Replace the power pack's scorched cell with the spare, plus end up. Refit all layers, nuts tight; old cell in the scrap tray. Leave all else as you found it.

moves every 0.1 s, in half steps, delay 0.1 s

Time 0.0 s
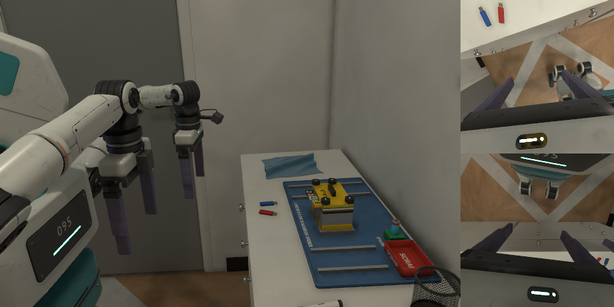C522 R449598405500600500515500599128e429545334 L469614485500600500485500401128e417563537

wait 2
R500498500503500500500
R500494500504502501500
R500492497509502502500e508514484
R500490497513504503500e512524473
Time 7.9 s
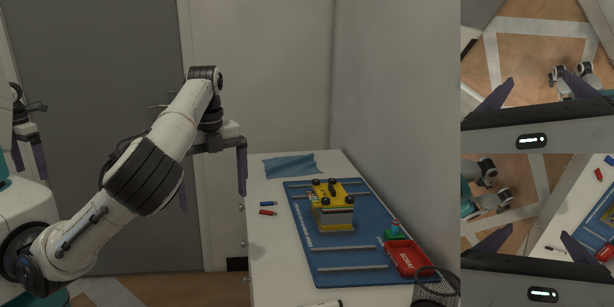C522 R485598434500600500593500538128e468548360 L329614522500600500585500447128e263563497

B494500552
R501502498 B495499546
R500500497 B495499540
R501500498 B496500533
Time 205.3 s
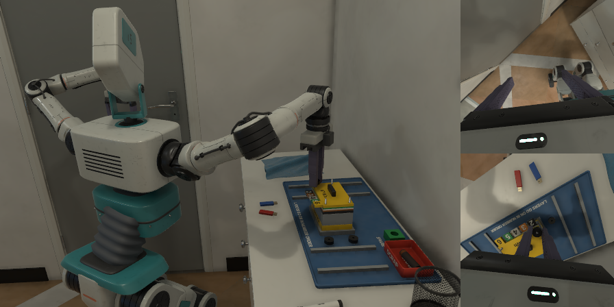C522 R559625500500600500568500574024e511565442 L380614631500600500585500448128e312563603

R500500500499618502500e480454518
R500500500500616500500
R498500499500616500500
R500500500500616500500e484464520
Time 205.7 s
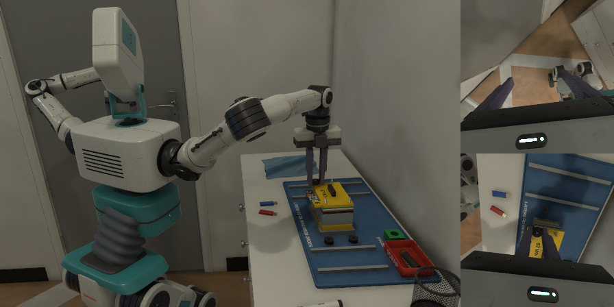C522 R559625500500600500600500493024e507556445 L380614631500600500585500448128e312563603

R500500500499616502500e490478515
R500500500500616500500e498492506
R500500500500618500500e501504498
R500500500500618500500e500502500
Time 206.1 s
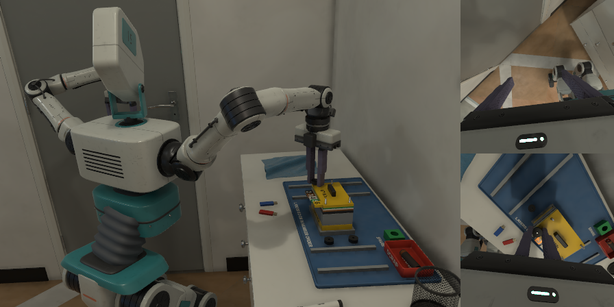C522 R559625500500600500557500418024e504550448 L380614631500600500585500448128e312563603

R500500500500616500500e499498502
R500500500500616500500e499496502
R500500500500616500500e500500500
R500500500500616500500e503504497
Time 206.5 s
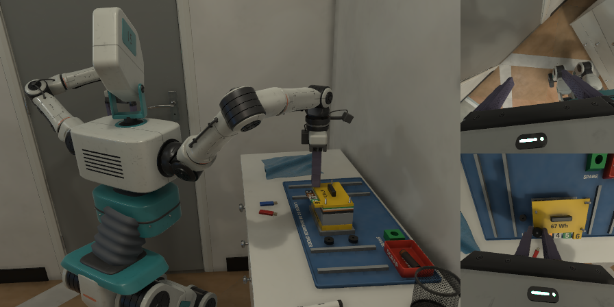C522 R559625500500600500471500404024e504550448 L380614631500600500585500448128e312563603

R500500500500618500500e503506497
R500500500500618500500e499498502
R500500500500616500500e497494503
R500500500500616500500e499496502
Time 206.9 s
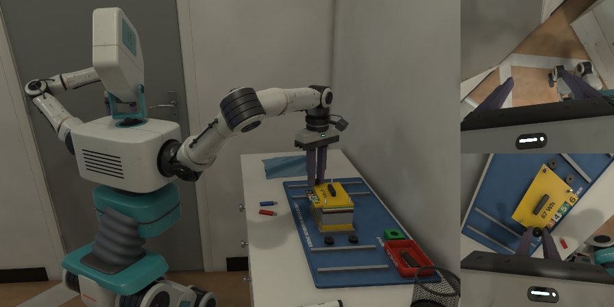C522 R559625500500600500407500463024e504551448 L380614631500600500585500448128e312563603

R500500500500614500510e494488508
R500500500500594500500
R500500500500566500500
R500500500500536500500
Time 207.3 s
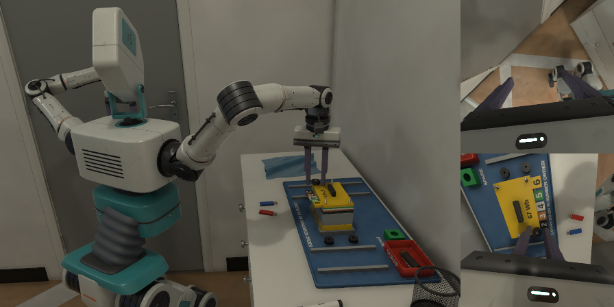C522 R559625500500600500408500538034e503547450 L380614631500600500585500448128e312563603

hold
hold
hold
hold
R500500500500450500500
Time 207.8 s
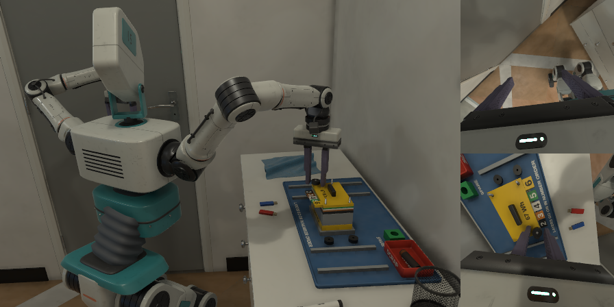C522 R559625500500600500412500547034e502545452 L380614631500600500585500448128e312563603

R500500500500400500500
R501500498500384500500e525550466
R500500500500384500500
R500500500500384500500
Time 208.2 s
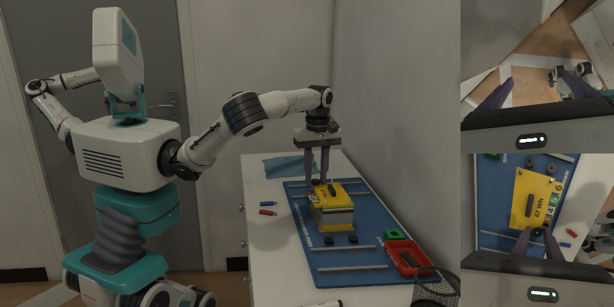C522 R559625500500600500402500478034e505553447 L380614631500600500585500448128e312563603

R500502500500384500500
R500500500500384500500
R500500500500384500500
R500500500498384499500
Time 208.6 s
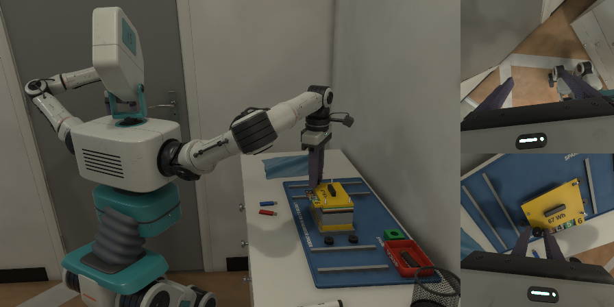C522 R559625500500600500456500410034e510562442 L380614631500600500585500448128e312563603

R500500500500384500500
R500500500500384500500e516540493
R500500500500384500500
R500500500500382500500e507512501
